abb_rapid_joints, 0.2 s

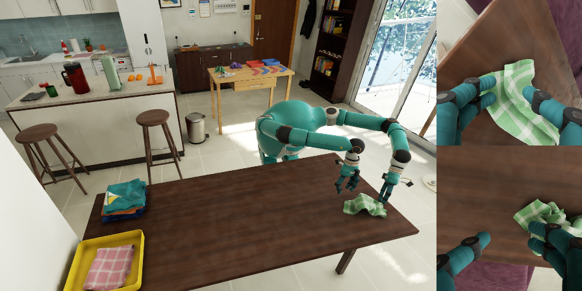R joints 141 38 -92 66 106 -86 -43, 622 -11 135, 14 -1 -99, -17 98 -4, 46, tips 0 -32 145, 12 31 147, -12 31 146. L joints 107 75 -70 89 -80 55 -10, 669 201 49, 37 -41 -83, 56 -61 55, 32, tips 0 25 145, 12 -24 147, -12 -24 147. Torso joints 313. Base. Camera 1253 -731 959, -81 14 -58, 20 98 -5
T_ROB_R: MoveAbsJ [141.0,37.6,-91.6,65.9,106.1,-86.5,-43.1], vmax, fine, tool0;
T_ROB_R: g_MoveTo 45.9;
T_ROB_R: Set_thumb [0.0,-32.2,145.4];
T_ROB_R: Set_index [11.5,31.0,146.5];
T_ROB_R: Set_middle [-11.5,30.6,146.5];
T_ROB_L: MoveAbsJ [107.0,74.8,-70.4,88.8,-80.4,55.1,-10.4], vmax, fine, tool0;
T_ROB_L: g_MoveTo 31.6;
T_ROB_L: Set_thumb [0.0,25.0,145.5];
T_ROB_L: Set_index [11.5,-23.8,146.9];
T_ROB_L: Set_middle [-11.5,-23.7,147.0];
Set_torso [313.0];
Set_base [0.0,0.0,0.0];

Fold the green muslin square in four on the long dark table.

T_ROB_R: g_MoveTo 46.0;
T_ROB_R: Set_thumb [0.0,-32.3,145.4];
T_ROB_R: Set_index [11.5,31.1,146.5];
T_ROB_R: Set_middle [-11.5,30.7,146.4];
T_ROB_L: MoveAbsJ [106.5,73.4,-70.6,87.4,-81.0,54.5,-10.6], vmax, fine, tool0;
T_ROB_L: g_MoveTo 31.5;
T_ROB_L: Set_thumb [0.0,24.8,145.7];
T_ROB_L: Set_index [11.5,-23.6,147.0];
T_ROB_L: Set_middle [-11.5,-23.6,147.0];
Set_base [0.0,-0.1,0.0];
